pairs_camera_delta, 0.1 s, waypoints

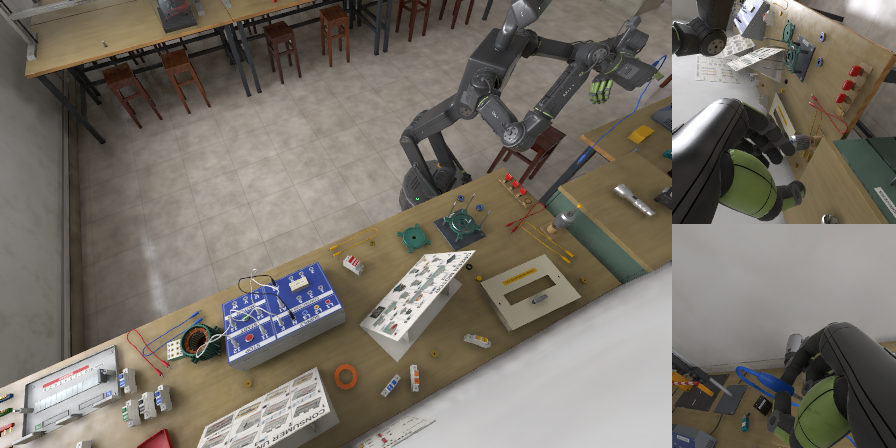R 1002 -487 973, 84 -19 50, 45 76 -47, 0, tips 18 36 106, 19 56 107, 6 45 63, -10 43 56, -22 42 51. L 1102 -519 1268, 21 89 41, 95 -29 13, 26, tips 15 -26 125, 21 -67 125, 4 -67 125, -13 -67 122, -28 -69 109. Base. Camera 2018, -4 -51 -86

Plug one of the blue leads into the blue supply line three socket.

R: position x=+72 y=-80 z=+26 rotation rx=+3.1 ry=+10.1 rz=+1.9 thumb thumb_x=+1 thumb_y=+10 thumb_z=-5 index index_x=+2 index_y=-10 index_z=-5 middle middle_x=+0 middle_y=-1 middle_z=+1 ring ring_x=+0 ring_y=+0 ring_z=+0 little little_x=+1 little_y=-1 little_z=+1 | L: position x=+0 y=-2 z=+1 grip=+1 thumb thumb_x=+0 thumb_y=+1 thumb_z=+0 index index_x=-1 index_y=-1 index_z=+0 middle middle_x=+0 middle_y=+1 middle_z=+0 little little_x=+0 little_y=+1 little_z=+0 | base forward=+0 left=+0 turn_left=+0.0
